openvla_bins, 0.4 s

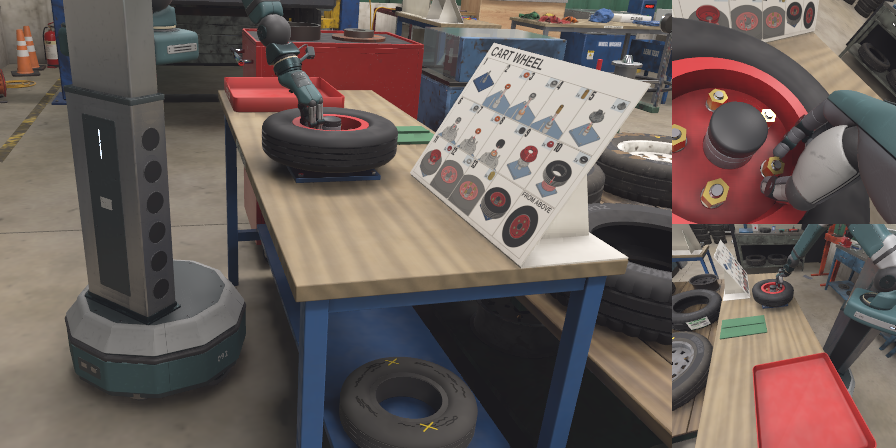R -56 -217 1447, 6 85 52, 52 42 -75, 12, tips 13 28 124, 18 65 125, 6 44 68. Base. Camera 1261, 5 -92 -39

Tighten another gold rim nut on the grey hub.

128 128 128 128 128 128 0 124 137 128 132 120 127 128 128 130 128 128 128
